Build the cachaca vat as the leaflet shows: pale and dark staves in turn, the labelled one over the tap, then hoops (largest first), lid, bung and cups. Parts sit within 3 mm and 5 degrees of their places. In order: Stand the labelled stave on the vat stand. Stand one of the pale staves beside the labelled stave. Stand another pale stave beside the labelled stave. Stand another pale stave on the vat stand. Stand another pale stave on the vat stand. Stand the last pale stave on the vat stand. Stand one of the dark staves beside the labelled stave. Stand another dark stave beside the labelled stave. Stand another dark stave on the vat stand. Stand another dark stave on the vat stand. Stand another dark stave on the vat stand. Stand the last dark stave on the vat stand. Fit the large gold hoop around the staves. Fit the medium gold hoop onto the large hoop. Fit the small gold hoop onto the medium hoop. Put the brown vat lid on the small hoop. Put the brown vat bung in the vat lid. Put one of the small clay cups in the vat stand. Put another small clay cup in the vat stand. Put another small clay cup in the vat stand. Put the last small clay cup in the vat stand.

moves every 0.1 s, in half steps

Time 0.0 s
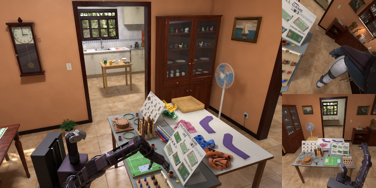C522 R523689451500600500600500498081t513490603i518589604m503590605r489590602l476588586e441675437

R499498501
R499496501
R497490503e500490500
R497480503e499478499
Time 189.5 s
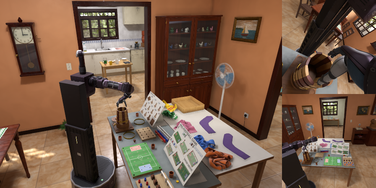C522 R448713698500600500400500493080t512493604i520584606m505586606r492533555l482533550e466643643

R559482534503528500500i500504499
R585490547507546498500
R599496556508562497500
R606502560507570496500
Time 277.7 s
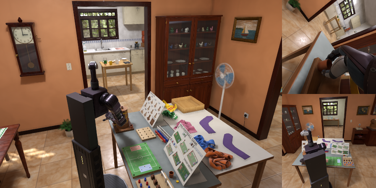C522 R421767710531593520486484598028t512517604i519557605m505557605r492536547l482535543e451716625

hold
Rt500507499i500496499m500497499
Rt501500500i499500500m499500500
Rt500498500i500502500m499502500
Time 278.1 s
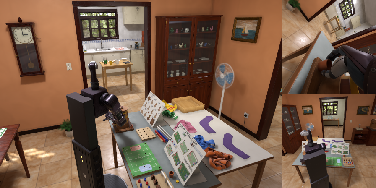C522 R421767710531593519486484598030t512516604i519558605m505558606r492536547l482535543e451716625

Rt500496500i500504500m500504500
Rt500490500i500512500m500513500r500500501l500500501
Rt500489500i500515500m500514500r500497503l501498502
Rt501493500i501511500r500499504l500498504
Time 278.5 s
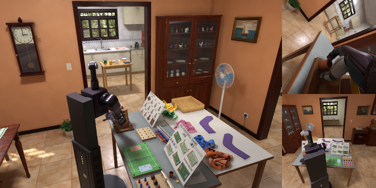C522 R421768709531593519486484598053t512506604i519571606m505571606r492535549l482534544e451716625

Ri501504500r500498504l500499503
Rr500499505l500500502
Rl501500501
Rr500501503l500500501
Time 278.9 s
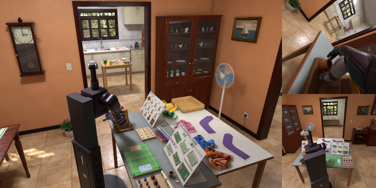C522 R421768709531593519486484598056t513505604i520573606m505573606r492533554l482533547e451716625

Rr500500501l500500501
R500488500r500500501l500500501
R500470500l500500501
R497460497l500500501
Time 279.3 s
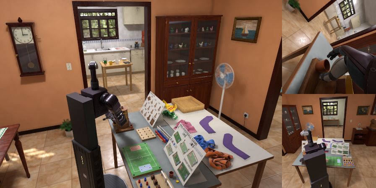C522 R421765709531593519486484598056t513505604i520573606m505573606r492534555l482533548e452716625

R490460493503500500500l500500501e514498500
R483460481510502501500e515504490
R476456464518504504500l501500501e510516466
R476454447523506508500e501528441
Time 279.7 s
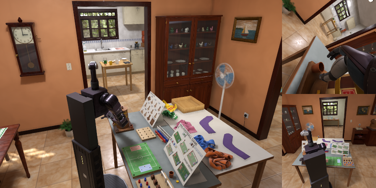C522 R418755705529592527488476596056t513505604i520573606m505573606r492534555l482533549e454717622

R480454437526510511500e500532428
R490456432526514514500e501530424
R496460432526516516500e495528415
R504462429526518519500e496522408
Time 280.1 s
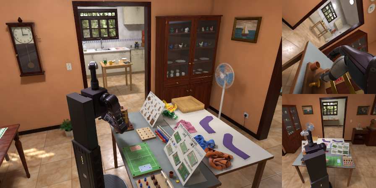C522 R416746691523589541501458591056t513505604i520573606m505573606r492534555l482533550e455723607

R512464426525518523500e505516405
R524464423525520526500e516508405
R535466420525522529500e522502399
R546470417525520532500
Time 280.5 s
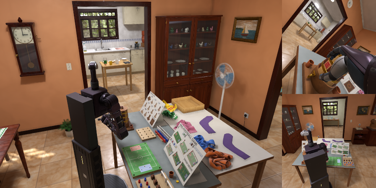C522 R421738676512584553522446581056t513505604i520573606m505573606r492534555l482533550e457725588

R559474415526520533500
R565480418523516533500
R569488425521510531500
R566496436513504527500
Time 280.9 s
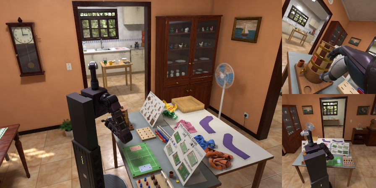C522 R434734660499577564542442570056t513505604i520573606m505573606r492534555l482533550e467719566

R567502442510498524500
R569512445503492523500
R576522443496486524500
R585530440488480527500
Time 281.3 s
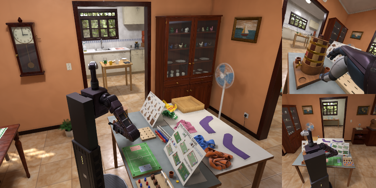C522 R448737648482575564546449573056t513505604i520573606m505573606r492534555l482533550e483703552

R593536434479478527500
R599536431471478528500
R602534428464482529500
R602528428458488529500
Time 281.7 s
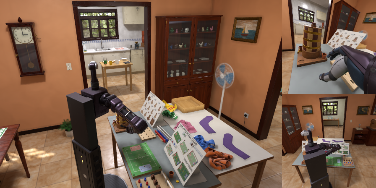C522 R468745633458580543543475587056t513505604i520573606m505573606r492534555l482533550e497680545

R600520427455496527500
R599514425454502525500
R599510423452508524500
R597504421451514522500
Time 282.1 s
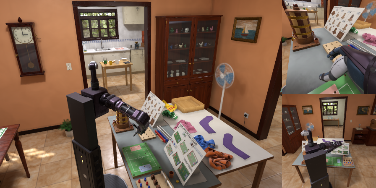C522 R488747616445581518546512588056t513505604i520573606m505573606r492534555l482533550e501664542

R597502418450522518500
R594502416449528515500
R591500413449534513500
R588500410452538510500
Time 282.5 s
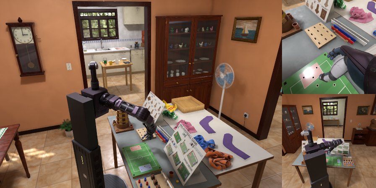C522 R507747598438578502559545566056t513505604i520573606m505573606r492534555l482533550e502655541

R585502407452542507500
R581506403452544504500
R577510402452548498500
R571512399453550494500
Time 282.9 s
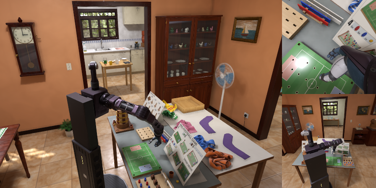C522 R524749578436577498574562526056t513505604i520573606m505573606r492534555l482533550e501652541

R570516395453552488500
R565518394454552484500
R558520393456550480500
R554522391457548476500
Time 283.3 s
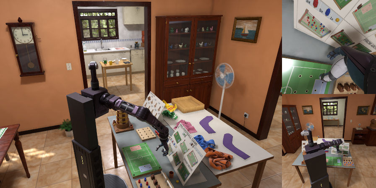C522 R538752556444583495581554478056t513505604i520573606m505573606r492534555l482533550e502654541

R553524393458546471500
R553526393460542467500
R550528396460536464500
R545530410464528463500
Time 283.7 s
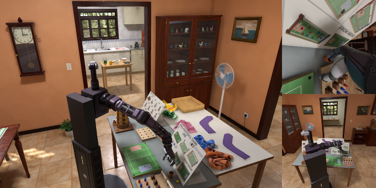C522 R549756536459590487579529446056t513505604i520573606m505573606r492534555l482533550e502661542

R537528430469520465500
R527528451477510472500
R518530470484504479500e499544521
R507526484491500486500
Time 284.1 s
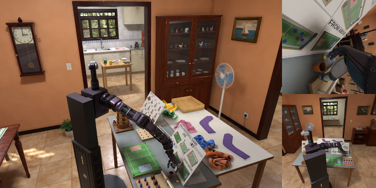C522 R557762523476594475576502435056t513505604i520573606m505573606r492534555l482533550e501671545

hold
hold
hold
hold
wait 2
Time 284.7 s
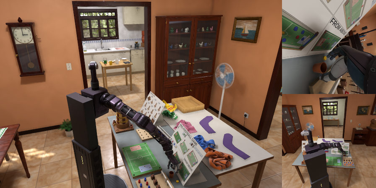C522 R557764523478594474576500436056t513505604i520573606m505573606r492534555l482533550e501672546

R496500504
hold
R497498503
hold
hold
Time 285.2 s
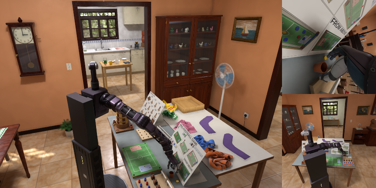C522 R556764524478594474577500436056t513505604i520573606m505573606r492534555l482533550e501672546

R493506496t500506500i500496500m500495500
R488514489
R490522490i500496500m500495500
R494524497t499505500i500496500m500495500
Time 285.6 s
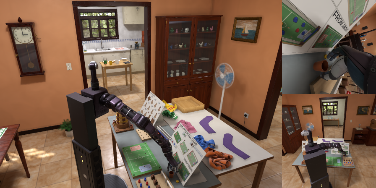C522 R555767522478594474577500436046t513510604i520569606m505568606r492534555l482533550e501674546

R497524503i500495500m500495500
R497518503t500504500i500495500m500494500
R497510503t500504500i500495500m500494500
R499504501t500504500i500494500m500494500
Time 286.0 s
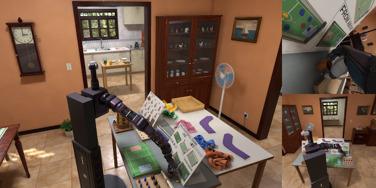C522 R555771522478594474576500436034t513515604i520562606m505561606r492534555l482533550e500679548

Rt500504500i500494500m500494500
Rt500504500i500494500m500497500
Rt500499500i500494500m500500499
Rt500504499i500497499m500497498
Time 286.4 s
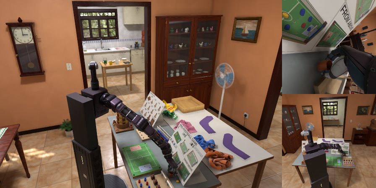C522 R555771522478594474577500436031t512515605i520557606m505559605r492534555l482533550e500679549

Rt501510498i499496498m500494498r500500498l500500499
R497496503t501512498l500500498
R499490501i499496499r500500497
R499480501l501500498
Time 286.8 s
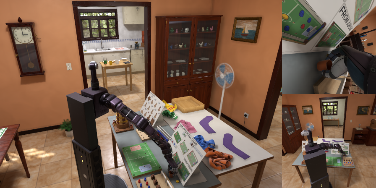C522 R555770522478594474577500436028t512517604i520558605m505558605r492533553l482533548e500679548

R497472503r500500498l501500498
R497466500i499495499r500500498
R497474500t501511498m500494498r500500498l500500498
Rr500500498l500500498
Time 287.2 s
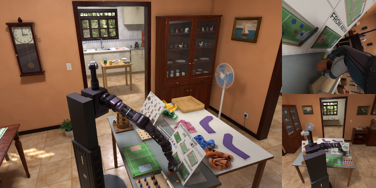C522 R555765522478594474577500436028t512517604i520558605m505558605r492533551l483533546e501673546

Ri500494499r500500498
Rr500501498l500501498
Rt501512498
R499486504500494500500
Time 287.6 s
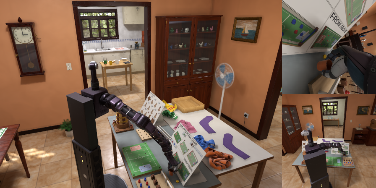C522 R555765522478594474577500436028t513517604i520557605m505557605r492534548l482534543e501672545

R499464504500484500500m500494498r499501499l500501499
R493440507500472500500t501513497
R485428516500460500500t501514497i499494498m500493498
R467430538500450500500r500501499
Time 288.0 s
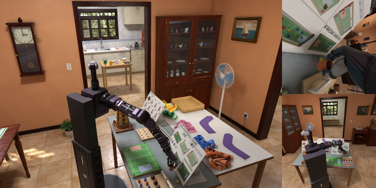C522 R554753524485594469589499455028t513517604i520557605m505557605r491535548l482535543e501659541

R446442565499438501500i499493498
R429462587500430503500r500501499
R416482600501422501500
R412496604501418501500
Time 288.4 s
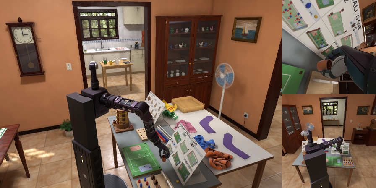C522 R540746541501594465600500503028t513517604i521557605m505557605r492536547l482535542e499642539

R413504605501416501500
R415508604501416501500
R413510605501416501500
R413510605501416501500
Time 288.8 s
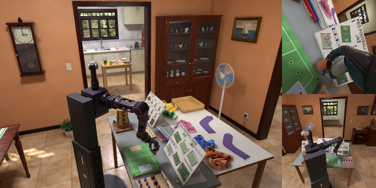C522 R523747561520594471582500558028t513517604i521557605m505557605r492536547l482535542e499642538

R412510607501416501500
R412508607501416501500
R413508608500418500500
R413510608500420500500
